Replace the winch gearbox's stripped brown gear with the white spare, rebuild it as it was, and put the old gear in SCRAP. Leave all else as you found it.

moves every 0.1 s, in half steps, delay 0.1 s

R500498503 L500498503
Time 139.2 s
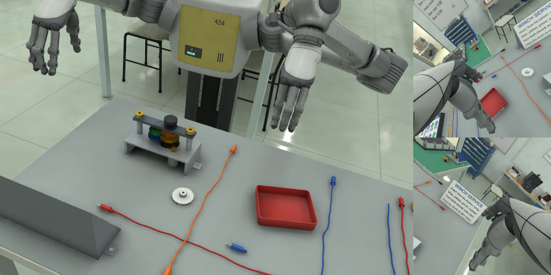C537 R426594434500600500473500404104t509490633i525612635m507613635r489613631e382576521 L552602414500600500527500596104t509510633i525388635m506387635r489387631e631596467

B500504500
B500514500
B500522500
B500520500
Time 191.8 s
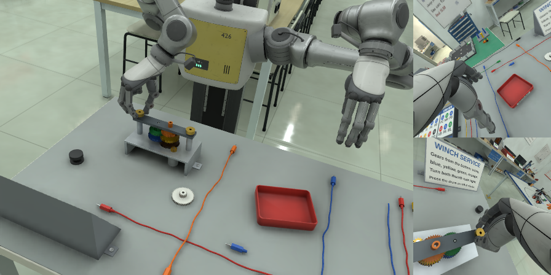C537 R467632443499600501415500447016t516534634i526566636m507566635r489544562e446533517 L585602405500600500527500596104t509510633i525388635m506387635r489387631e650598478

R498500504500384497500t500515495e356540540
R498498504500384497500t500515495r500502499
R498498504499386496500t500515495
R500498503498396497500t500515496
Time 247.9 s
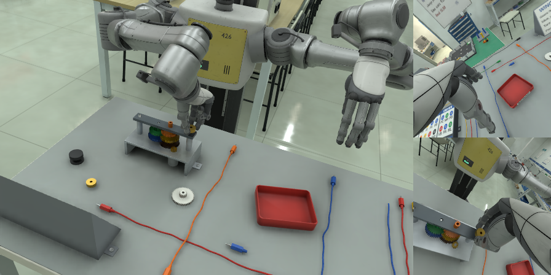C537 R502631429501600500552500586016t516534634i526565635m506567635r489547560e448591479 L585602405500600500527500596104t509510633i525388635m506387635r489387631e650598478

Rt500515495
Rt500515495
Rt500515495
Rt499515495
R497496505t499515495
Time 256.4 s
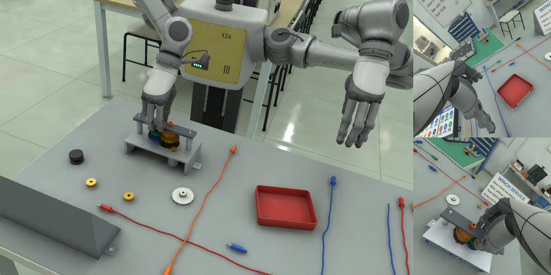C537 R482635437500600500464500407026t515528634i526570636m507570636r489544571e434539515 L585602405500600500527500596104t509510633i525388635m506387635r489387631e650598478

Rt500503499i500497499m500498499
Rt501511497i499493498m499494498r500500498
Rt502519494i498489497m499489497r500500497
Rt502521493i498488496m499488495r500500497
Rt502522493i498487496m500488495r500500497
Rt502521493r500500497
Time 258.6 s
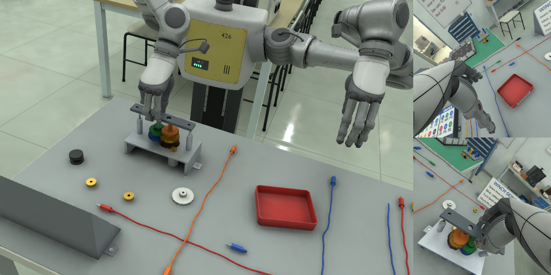C537 R481627435500600500464500407023t515530634i526569636m506569635r488547560e434537518 L585602405500600500527500596104t509510633i525388635m506387635r489387631e650598478

R435528419497498500500t500517495i499491497e485544458
R438534422t500517495e485548456
R439540426t500517495e487554452
R442548426t500517495m499492497e490558449
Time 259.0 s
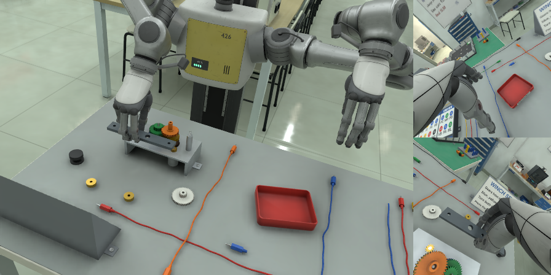C537 R468633417500600501465501406023t515530634i526569635m507569635r488547560e430545510 L585602404500600500527500596104t509510633i525388635m506387635r489387631e650598478

R443556428498498501500t500517495e492564448
R450566437t500517495
R461576451t500517495e478582453
R474572470t500517495e476576463
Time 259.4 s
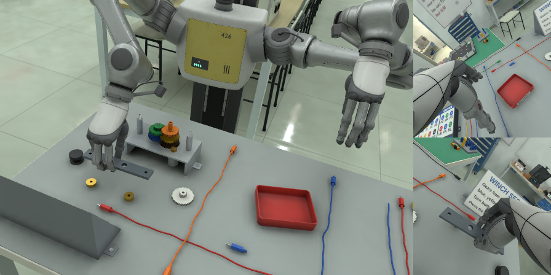C537 R456644402499600501466501406023t515530634i526569635m507569635r488547560e428557501 L585602405500600500527500596104t509510633i525388635m506387635r489387631e650598479

R486558488t500517495
R499534498t500517495
R502514503t500517495
R500504503499500498500t500517495
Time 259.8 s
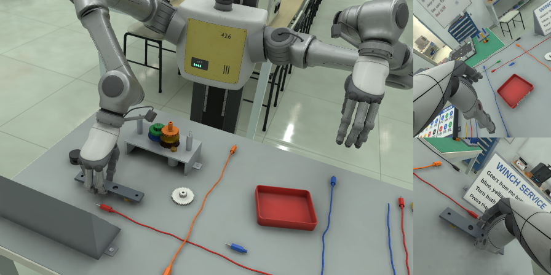C537 R453657398499600500466500406023t515530634i526569635m507569635r488547560e425568496 L585602405500600500527500596104t509510633i525388635m506387635r489387631e650598479

Rt500517495
Rt500517495
R500498503t500509498i499495499m500495498
Rt500501500i500499500m500499500
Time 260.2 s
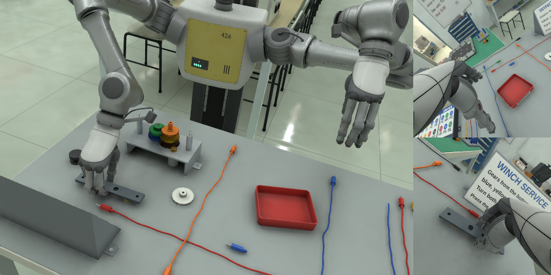C537 R453657398500600500466500406023t515530634i526569635m507569635r488547560e424568495 L585602405500600500527500596104t509510633i525388635m506387635r489387631e650598479

Rt500499500i500501500m500501500
R500496503
R500488503i500501500m500501500
R500472503t500499500i500501500m500501500
R505452509t499496500i500504500m500504500
R515430522i500506500m500507500r500498505e511460520
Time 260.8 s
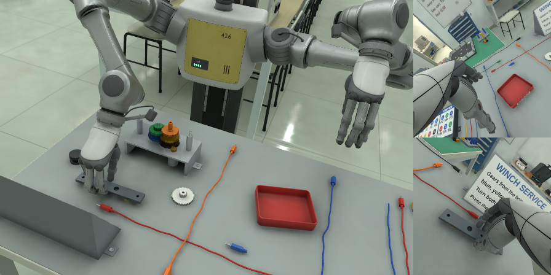C537 R453655398500600500466500406027t515528634i526570636m507571636r488547560e425567496 L585602405500600500527500596104t509510633i525388635m506387635r489387631e650598479

R531420536t500498500r501497507e514446527
R549422553m500503500r501497507e516444530
R561432564i499501500r500499506e518446532
R567442572e520448532
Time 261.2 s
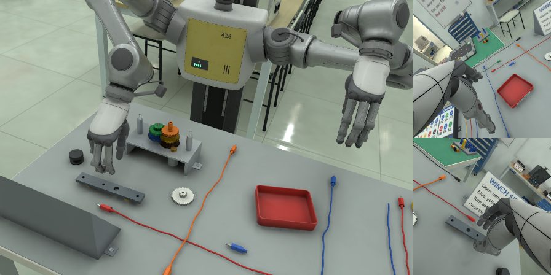C537 R458642403500600500466500406036t514524634i526576636m507577636r489544566e426556502 L585602405500600500527500596104t509510633i525388635m506387635r489387631e650598479

R568452576503502500500r500500503e524452530
R572458578e527454527
R576464580e531458526
R577472582500502500500e534460524
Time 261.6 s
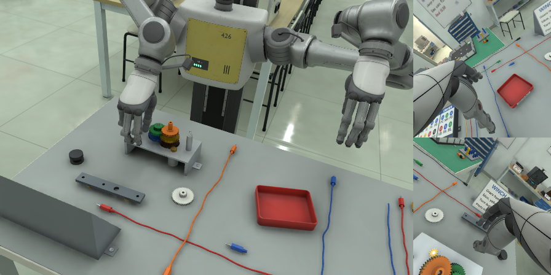C537 R474630420500600500465500406036t514524634i525577636m507577636r489544571e430545510 L585602405500600500527500596104t509510633i525388635m506387635r489387631e650598478

R567490572e532472515
R547516552
R526536530
R510542513
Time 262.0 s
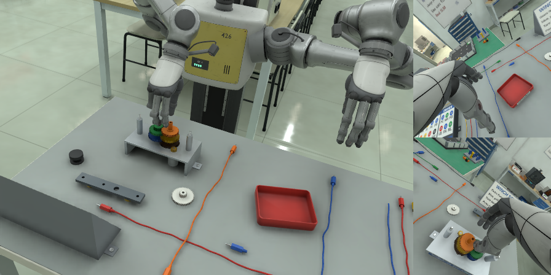C537 R486627433499600499464499407036t514524634i525577636m507577636r489544571e436539514 L585602405500600500527500596104t509510633i525388635m506387635r489387631e650598478

R501534504
R498516504502500499500
hold
R500498503
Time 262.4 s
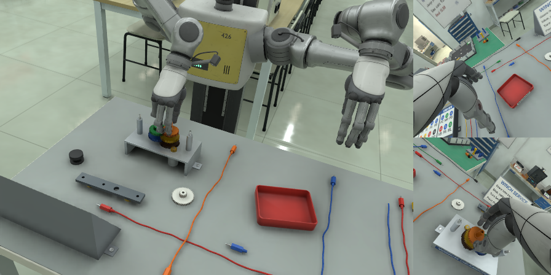C537 R489635435500600500464500407036t514524634i525577636m507577636r489544571e437541511 L585602405500600500527500596104t509510633i525388635m506387635r489387631e650598478

hold
hold
Rt500501500i500498500m500498500
Rt501505500i500495500m500494500
Ri500495500
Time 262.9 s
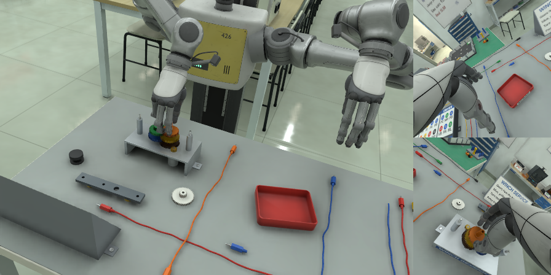C537 R489635435500600500464500407036t514525634i525576636m507577636r489544571e437542511 L585602405500600500527500596104t509510633i525388635m506387635r489387631e650598478

Rt501504500i500495500m500494500
Rt501503500i500495500m500494500
Rt501503500i500495500m500494500
Rt501504501i500494500m500494500
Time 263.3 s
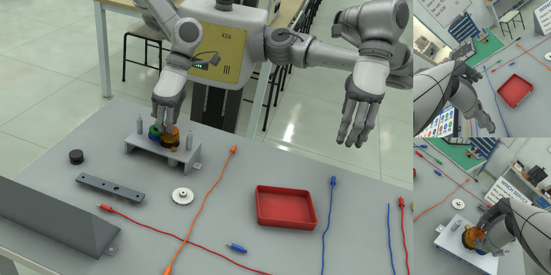C537 R489635435500600500464500407023t515530634i525570636m507569636r489544571e436541511 L585602405500600500527500596104t509510633i525388635m506387635r489387631e650598478

Ri500494500m500494500
Rt501504500i500494500m500494500
Rt501506500i500494500m500494500
Rt501506500i500494500m500494500
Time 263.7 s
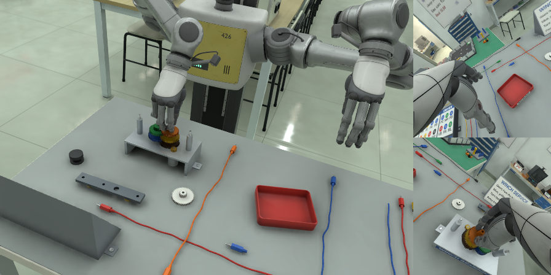C537 R489635435500600500464500407012t516534635i525562636m507562636r489544571e436541511 L585602405500600500527500596104t509510633i525388635m506387635r489387631e650598478

Rt501505500i500494500m500495500
Rt500502499i500498499m500498499
R500498503t501507498i499497498m500496497r500500498
R498494501t501506498r500500497
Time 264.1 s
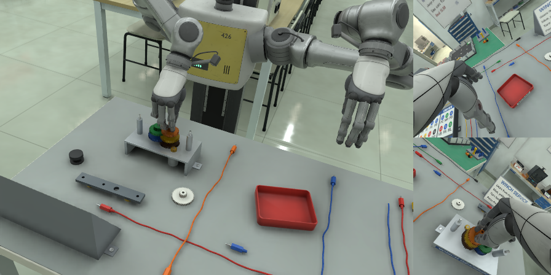C537 R489634435500600500464500407004t516538635i526558637m507558637r489544571e436541511 L585602405500600500527500596104t509510633i525388635m506387635r489387631e650598478

R498482501m500497498r500500497
R498470504r500500497
R498464504r500501497e506484513
R500464503
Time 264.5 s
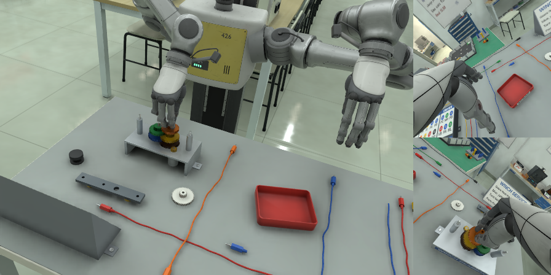C537 R489631435500600500464500407004t516538635i526558635m507558636r489544568e436540512 L585602405500600500527500596104t509510633i525388635m506387635r489387631e650598478

R500476503
hold
hold
R498498501
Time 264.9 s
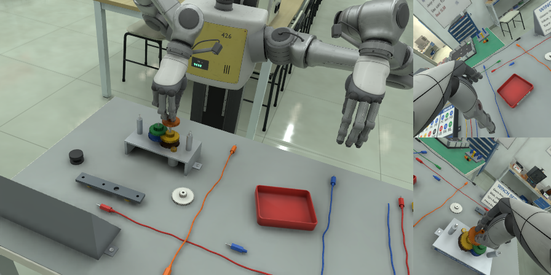C537 R489627435500600500464500407004t517538635i526558636m507558636r489545566e437538515 L585602405500600500527500596104t509510633i525388635m506387635r489387631e650598478

R498496501
R497490492
R495486478
R490500449
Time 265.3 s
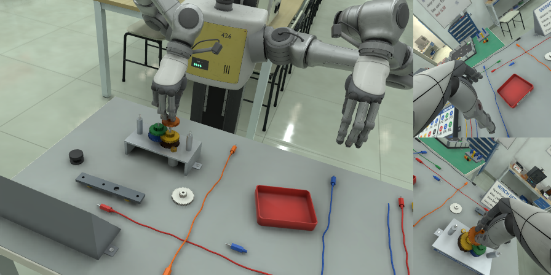C537 R489626434500600500464500407004t517538635i526558635m507558636r489545566e437538514 L585602405500600500527500596104t509510633i525388635m506387635r489387631e650598478

R486520424
R484542413e520550441
R486556414e523556439
R487566426t501506498r500500499e520562438
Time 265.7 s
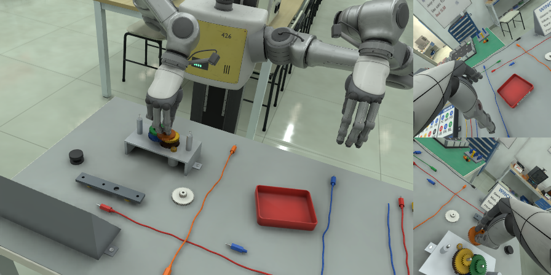C537 R487630420500600501464501407004t517538635i526558635m507558636r489545566e439545506 L585602405500600500527500596104t509510633i525388635m506387635r489387631e650598478

R487574436e515566442
R490582452e512566447
R494586469m499496498r500501499e508562455
R497572487e505548468
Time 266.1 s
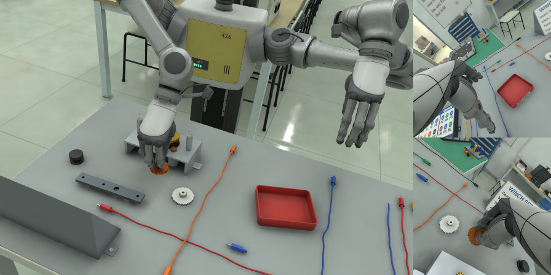C537 R484645406500600501464501407003t517539634i526558636m507558636r489545565e443557495 L585602405500600500527500596104t509510633i525388635m506387635r489387631e650598478

R499550498
R500522503t500505499m500497499
hold
Rt500505499r500499501
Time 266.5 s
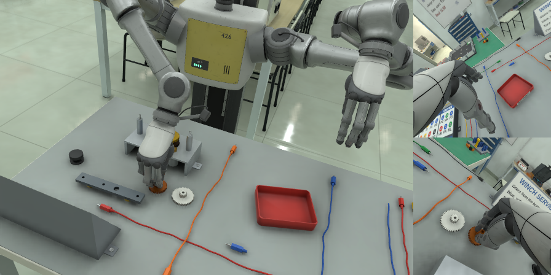C537 R484656404500600501464500407003t517539634i526558636m507558635r489546564e443563491 L585602405500600500527500596104t509510633i525388635m506387635r489387631e650598478

hold
Rt500504499i500498500m500498499
Rt500502500i500499500m500499500r500501500
Rt500499500i500500499m500501500r500501499
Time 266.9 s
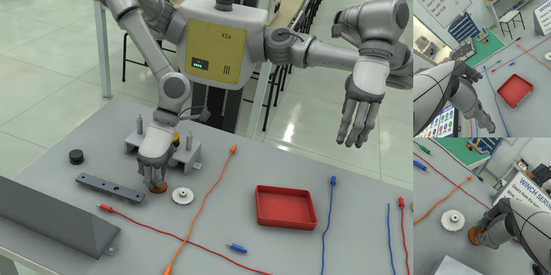C537 R484656404500600500464500407004t516538635i526558636m507558636r489545565e443564491 L585602405500600500527500596104t509510633i525388635m506387635r489387631e650598478

Ri500501500
R500494503t500499500
R500480503i500502500m500501500
R498462504t500497500i500503500m500503500
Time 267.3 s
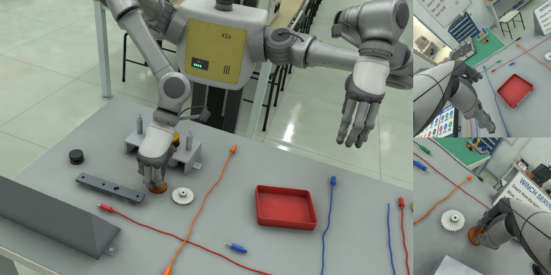C537 R484656404500600500464500407006t516537635i526560636m507559636r489546564e443563491 L585602405500600500527500596104t509510633i525388635m506387635r489387631e650598478

R496440511t499495500i500508500m500508500r500499502
R496422521t499492500i500510500m500511500r500498504e498456530
R495414542t499495500r500499505
R494418566t500498500r500499505
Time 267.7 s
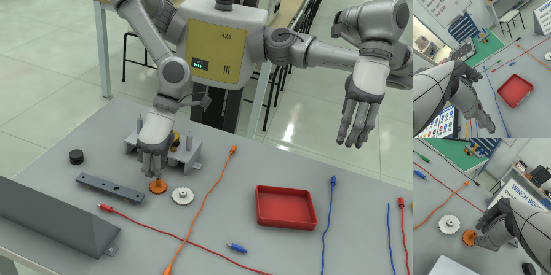C537 R484645406500600500464500407019t515532635i526567636m507567636r489544566e442557495 L585602405500600500527500596104t509510633i525388635m506387635r489387631e650598478

R490430584
R489446596500502500500t500501500e469446563
R488466604e470452562
R488482604e469462558
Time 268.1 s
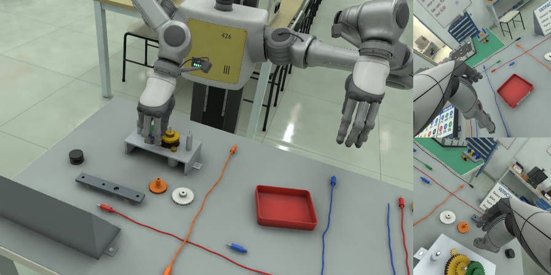C537 R482631421500600499464499407025t515530635i526571636m507571636r489543571e435545508 L585602405500600500527500596104t509510633i525388635m506387635r489387631e650598478

R492510580e476486531
R494536548e487506503
R496548521e495518484
R498542507e498518478
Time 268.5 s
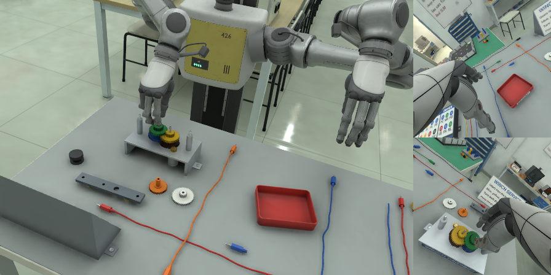C537 R481632437500600499463499407024t515530635i526571636m507571636r489543571e430540516 L585602405500600500527500596104t509510633i525388635m506387635r489387631e650598478

R498526504e500512484
hold
Rt500501499m500500499
hold
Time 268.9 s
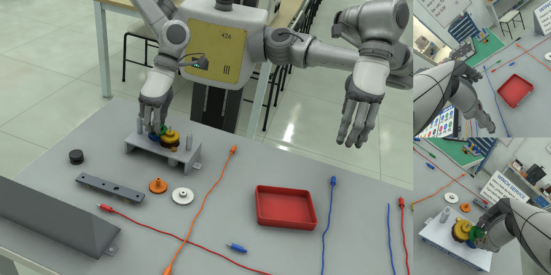C537 R480638438500600500463500407025t515530635i526571636m507571636r489543571e430542513 L585602405500600500527500596104t509510633i525388635m506387635r489387631e650598478

hold
hold
Ri500496500m500497500
R500498503i500495500m500496500
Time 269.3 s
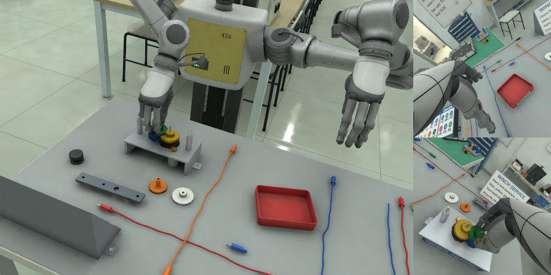C537 R480638438500600500463500407024t515530634i526570636m507571635r489543571e430542513 L585602405500600500527500596104t509510633i525388635m506387635r489387631e650598478

Ri500494500m500496500
Rm500496500
R500498503i499499499m500498500
Rt500505499i499497499
